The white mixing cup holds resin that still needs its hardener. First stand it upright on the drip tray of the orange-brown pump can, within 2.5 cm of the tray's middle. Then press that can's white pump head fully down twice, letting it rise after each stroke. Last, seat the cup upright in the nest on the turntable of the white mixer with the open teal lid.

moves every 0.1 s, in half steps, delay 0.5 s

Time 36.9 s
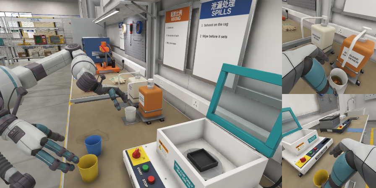C522 R434589350552574542563500422119t522486652i530628654m506630655e335556247 L469602466561578483476498403112t521508653i530376655m506376655e374535543

hold
R500500500
hold
hold
hold
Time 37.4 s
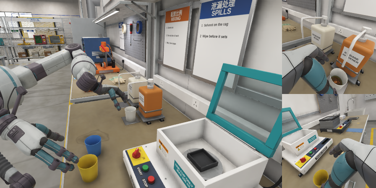C522 R434588350552574542563500422119t522486652i530628654m506630655e335556247 L469602466561578483476498403112t521508653i530376655m506376655e374535543

hold
hold
hold
hold
hold
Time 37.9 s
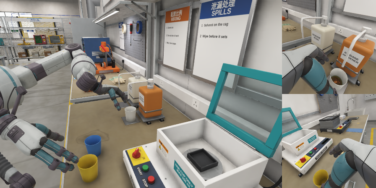C522 R434588350552574542563500422119t522486652i530628654m506630655e335556247 L469602466561578483476498403112t521508653i530376655m506376655e374535543

hold
hold
hold
hold
hold
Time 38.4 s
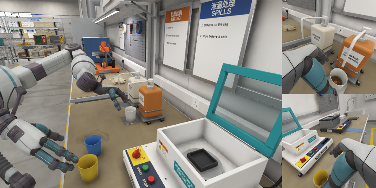C522 R434588350552574542563500422119t522486652i530628654m506630655e335556247 L469602466561578483476498403112t521508653i530376655m506376655e374535543

hold
hold
hold
hold
hold
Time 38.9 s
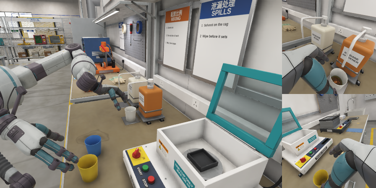C522 R434588350552574542563500422119t522486652i530628654m506630655e335556247 L469602466561578483476498403112t521508653i530376655m506376655e374535543

hold
hold
hold
hold
hold
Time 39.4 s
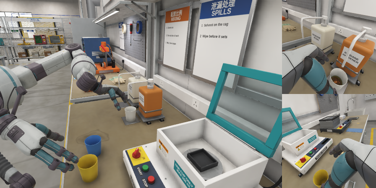C522 R434588350552574542563500422119t522486652i530628654m506630655e335556247 L469602466561578483476498403112t521508653i530376655m506376655e374535543

hold
hold
hold
hold
hold
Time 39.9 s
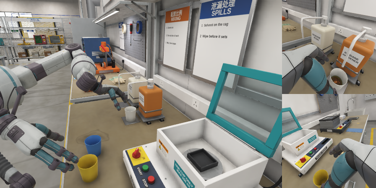C522 R434588350552574542563500422119t522486652i530628654m506630655e335556247 L469602466561578483476498403112t521508653i530376655m506376655e374535543

hold
hold
hold
hold
hold
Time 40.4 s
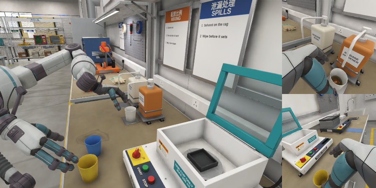C522 R434588350552574542563500422119t522486652i530628654m506630655e335556247 L469602466561578483476498403112t521508653i530376655m506376655e374535543

hold
hold
hold
hold
hold
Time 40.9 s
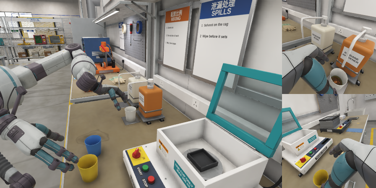C522 R434588350552574542563500422119t522486652i530628654m506630655e335556247 L469602466561578483476498403112t521508653i530376655m506376655e374535543

hold
hold
hold
hold
hold
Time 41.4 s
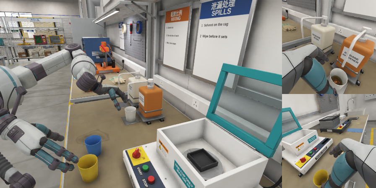C522 R434588350552574542563500422119t522486652i530628654m506630655e335556247 L469602466561578483476498403112t521508653i530376655m506376655e374535543

hold
hold
hold
hold
L519518498t500499500m500501500
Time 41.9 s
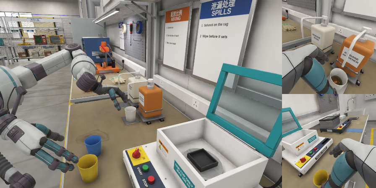C522 R434588350552574542563500422119t522486652i530628654m506630655e335556247 L469602466561578483476498403112t521508653i530376655m506376655e374535543

L538536496501500498500t500496500i500504500m500504500e533514483
L547550494t500492500i500507500m500508500e541508475
L546552493501500498500t500490500i500509500m500510500e542510473
L536540491t500490500i500509500m500511500e534516481
L523530493501500498500t500490500i500509500m500511500e524514487
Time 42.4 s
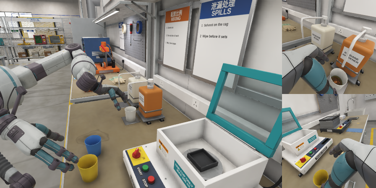C522 R434588350552574542563500422119t522486652i530628654m506630655e335556247 L469602466561578483476498403112t521508653i530376655m506376655e374535543

L512516497t500490500i500509500m500511500
Lt500490500i500509500m500510500
Lt500491500i500509500m500510500
Lt500491500i500510500m500505500
Lt500505500i500504500m500501500
